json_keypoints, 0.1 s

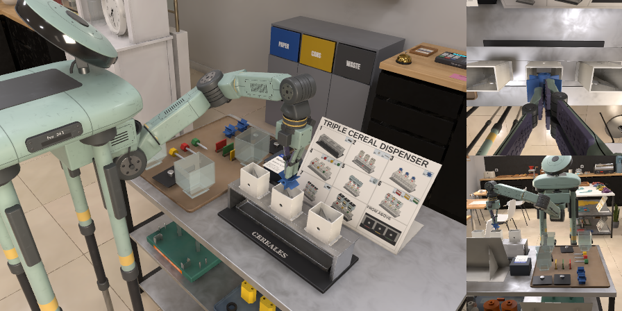R 499 -438 265, -1 0 -100, -3 -100 0, 2. Base. Camera -250 -961 892, 59 59 -54, 71 -71 0
{"arm": {"points": [499.5, -437.4, 384.9, 499.2, -427.2, 264.9, 498.6, -448.8, 265.0]}, "base": [0.0, 0.0, 0.000]}

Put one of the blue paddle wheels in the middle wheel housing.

{"arm": {"points": [500.5, -437.0, 376.9, 500.1, -427.6, 256.9, 499.5, -447.6, 257.0]}, "base": [0.0, 0.1, 0.000]}
